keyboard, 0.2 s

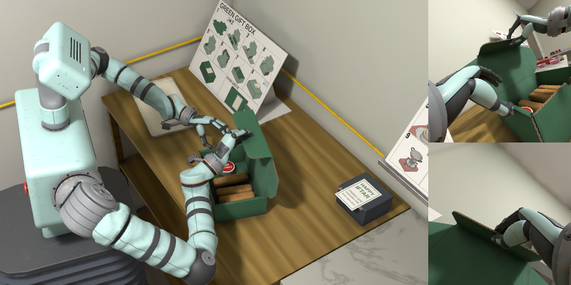R 72 1140 1233, 73 24 64, 26 -96 7, 0, tips 12 33 104, 17 42 104, 4 44 105. L -9 1268 1340, 49 65 -58, -76 64 8, 52, tips 13 -9 101, 18 -73 105, 4 -73 106. Base. Camera 1372, -1 69 73, 100 2 0

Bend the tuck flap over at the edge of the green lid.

R> a5 f19 s2 i2 l7 L> z15
